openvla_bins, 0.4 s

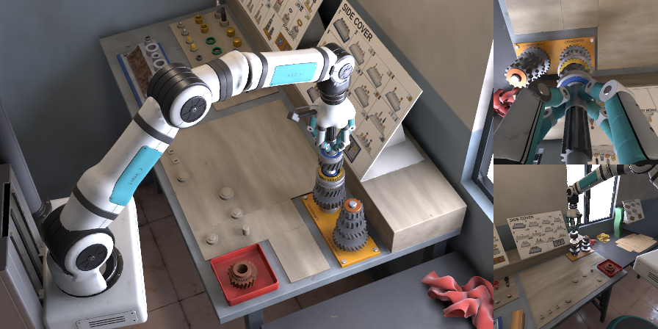R 207 -55 1865, 5 68 74, 60 -61 52, 18, tips 0 -17 146, 17 -6 146, 10 14 146, -10 14 146, -16 -5 146. Base. Camera 2407, -6 -68 -74

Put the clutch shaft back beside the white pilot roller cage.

128 136 136 128 128 128 5 128 128 128 128 128 128 128 128 127 128 128 128 128 127 129 128 128 128
